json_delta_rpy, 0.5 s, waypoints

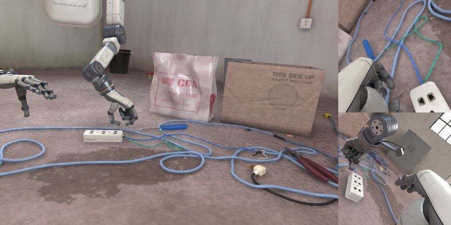R 422 -61 121, 29 53 -80, 28 75 60, 96, tips 15 -12 123, 21 106 124, 4 106 125, -13 107 122, -28 104 102. L 397 208 34, 7 -1 -100, -2 -100 0, 7, tips 17 -31 106, 18 -63 108, 6 -43 74, -10 -40 66, -22 -39 60. Camera 1246 157 329, -93 25 -26, 24 97 7

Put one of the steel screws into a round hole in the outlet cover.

{"right": {"position": {"x": 0.2, "y": -0.1, "z": 0.1}, "thumb": {"thumb_x": 0.0, "thumb_y": 0.1, "thumb_z": 0.0}, "ring": {"ring_x": 0.0, "ring_y": -0.1, "ring_z": 0.0}}, "left": {"position": {"x": 1.7, "y": 1.1, "z": -18.0}, "rotation": {"roll": 0.0, "pitch": 0.0, "yaw": 0.1}, "thumb": {"thumb_x": -0.1, "thumb_y": 0.3, "thumb_z": -0.5}, "index": {"index_x": -0.1, "index_y": 0.1, "index_z": -0.2}, "middle": {"middle_x": -0.1, "middle_y": 0.0, "middle_z": 0.3}, "ring": {"ring_x": -0.1, "ring_y": -0.2, "ring_z": 0.3}, "little": {"little_x": 0.0, "little_y": 0.0, "little_z": 0.1}}}
